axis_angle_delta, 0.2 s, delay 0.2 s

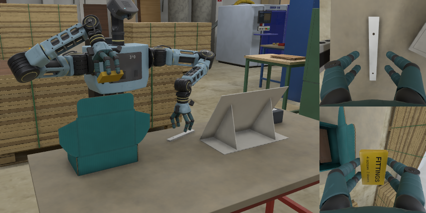R 419 -252 1186, 62 -3 -79, 79 0 62, 49, tips 19 -31 131, 19 34 131, -19 33 131, -19 -32 131. L 313 209 850, 0 0 -100, 99 15 0, 58, tips 19 37 131, 19 -37 131, -19 -37 131, -19 37 131. Base. Camera 1400 -777 1388, -76 59 -28, 61 79 0

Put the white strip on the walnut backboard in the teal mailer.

right position: 0.0 0.0 0.0; rotation: 0.76 0.65 -0.03 0.1; gripper: 3.4; thumb: 0.0 1.0 -0.2; index: 0.0 -1.8 -0.4; middle: 0.0 -1.8 -0.4; ring: 0.0 1.6 -0.3
left position: 0.1 -0.3 -1.1; gripper: 4.7; thumb: 0.0 -0.5 0.0; index: 0.0 0.5 0.0; middle: 0.0 0.5 0.0; ring: 0.0 -0.5 0.0
base: 0.0 0.0 0.0
